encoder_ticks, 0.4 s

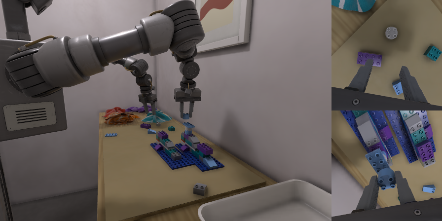R joints 112 33 -113 89 -67 19 90, 605 -248 173, 12 18 -98, -85 53 0, 30. L joints 110 3 -127 76 -59 14 -2, 651 107 118, 24 6 -97, 23 -97 0, 50. Torso joints 658. Base. Camera 23 -813 361, 62 76 -20, 77 -63 -1
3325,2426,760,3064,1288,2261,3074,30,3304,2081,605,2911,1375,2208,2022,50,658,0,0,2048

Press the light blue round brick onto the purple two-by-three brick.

3291,2413,786,3244,1327,2198,3093,0,3259,2168,597,2904,1534,2154,1570,49,658,0,0,2048
